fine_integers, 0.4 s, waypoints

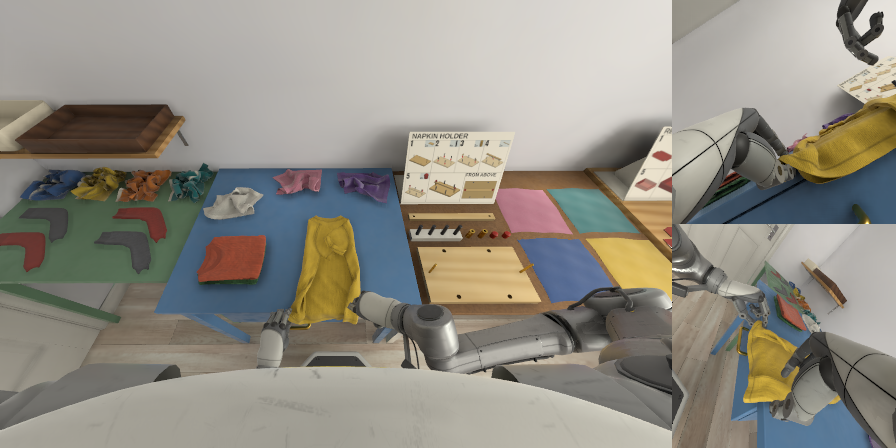R 293 -78 863, 20 7 -98, 45 88 15, 24, tips 14 23 134, 17 79 135, 6 47 80, -11 43 71. L 307 149 790, 81 -13 -57, -58 -1 -82, 0, tips 17 -39 134, 18 -62 136, 7 -47 80, -11 -43 71. Base. Head 0 54. Camera 124 -1 1530, 59 0 -81, 0 -100 0
29252,-7845,86272,7061,28722,1698,2362,1403,2309,13431,1681,7855,13529,650,4728,7986,-1064,4322,7125,30696,14879,78984,-16267,17289,-9822,0,1658,-3875,13444,1750,-6193,13580,685,-4688,8016,-1063,-4332,7132,0,0,0,14,9432

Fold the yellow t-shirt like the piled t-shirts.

29292,-7809,86230,7069,28774,1638,2372,1431,2281,13435,1663,7723,13524,632,4727,7921,-1066,4322,7134,30577,14915,78887,-16203,17311,-9740,0,1846,-5569,12820,2060,-4292,12848,687,-4697,7530,-1062,-4337,6658,-7,0,-2,5,9432
